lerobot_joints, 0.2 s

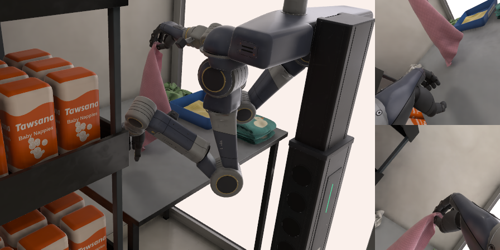R joints -34 42 -23 110 -39 -88 30, 490 74 1167, 68 7 -73, 73 8 68, 0, tips 16 45 122, 22 57 126, 4 55 125, -12 50 122, -27 52 109. L joints 14 -3 31 126 42 -101 -53, 342 286 902, 9 -5 -99, -90 43 -11, 44, tips 15 -17 124, 21 -76 125, 4 -76 125, -13 -77 122, -28 -78 110. Torso joints 594. Base. Camera -556 1014 1560, 61 -66 -44, -71 -70 6
{"right_j1.pos": -34.0, "right_j2.pos": 42.5, "right_j3.pos": -22.9, "right_j4.pos": 110.3, "right_j5.pos": -39.3, "right_j6.pos": -87.9, "right_j7.pos": 30.5, "right_grip.pos": 0, "right_thumb_x.pos": 15.9, "right_thumb_y.pos": 45.3, "right_thumb_z.pos": 121.6, "right_index_x.pos": 21.8, "right_index_y.pos": 57.5, "right_index_z.pos": 125.7, "right_middle_x.pos": 4.3, "right_middle_y.pos": 55.3, "right_middle_z.pos": 124.9, "right_ring_x.pos": -12.4, "right_ring_y.pos": 50.1, "right_ring_z.pos": 122.0, "right_little_x.pos": -27.5, "right_little_y.pos": 52.1, "right_little_z.pos": 109.2, "left_j1.pos": 13.6, "left_j2.pos": -3.1, "left_j3.pos": 30.9, "left_j4.pos": 125.9, "left_j5.pos": 42.5, "left_j6.pos": -101.1, "left_j7.pos": -52.6, "left_grip.pos": 46, "left_thumb_x.pos": 15.0, "left_thumb_y.pos": -17.4, "left_thumb_z.pos": 124.3, "left_index_x.pos": 21.1, "left_index_y.pos": -76.2, "left_index_z.pos": 125.4, "left_middle_x.pos": 3.8, "left_middle_y.pos": -76.0, "left_middle_z.pos": 125.3, "left_ring_x.pos": -12.7, "left_ring_y.pos": -76.5, "left_ring_z.pos": 122.1, "left_little_x.pos": -27.9, "left_little_y.pos": -78.2, "left_little_z.pos": 109.6, "t1.pos": 594.1, "forward.pos": 0.0, "left.pos": 0.0, "turn_left.pos": 0.0}

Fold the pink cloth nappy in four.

{"right_j1.pos": -33.2, "right_j2.pos": 41.3, "right_j3.pos": -22.6, "right_j4.pos": 105.2, "right_j5.pos": -41.3, "right_j6.pos": -84.0, "right_j7.pos": 34.8, "right_grip.pos": 0, "right_thumb_x.pos": 17.1, "right_thumb_y.pos": 59.2, "right_thumb_z.pos": 115.5, "right_index_x.pos": 19.9, "right_index_y.pos": 44.3, "right_index_z.pos": 121.0, "right_middle_x.pos": 4.6, "right_middle_y.pos": 49.6, "right_middle_z.pos": 122.1, "right_ring_x.pos": -12.4, "right_ring_y.pos": 50.1, "right_ring_z.pos": 122.0, "right_little_x.pos": -27.4, "right_little_y.pos": 52.0, "right_little_z.pos": 109.2, "left_j1.pos": 13.6, "left_j2.pos": -3.2, "left_j3.pos": 30.9, "left_j4.pos": 125.9, "left_j5.pos": 42.5, "left_j6.pos": -101.1, "left_j7.pos": -52.6, "left_grip.pos": 46, "left_thumb_x.pos": 15.1, "left_thumb_y.pos": -17.0, "left_thumb_z.pos": 124.3, "left_index_x.pos": 21.1, "left_index_y.pos": -76.3, "left_index_z.pos": 125.4, "left_middle_x.pos": 3.8, "left_middle_y.pos": -76.6, "left_middle_z.pos": 125.3, "left_ring_x.pos": -12.7, "left_ring_y.pos": -76.7, "left_ring_z.pos": 122.1, "left_little_x.pos": -27.8, "left_little_y.pos": -78.4, "left_little_z.pos": 109.5, "t1.pos": 594.1, "forward.pos": 0.0, "left.pos": 0.0, "turn_left.pos": 0.0}
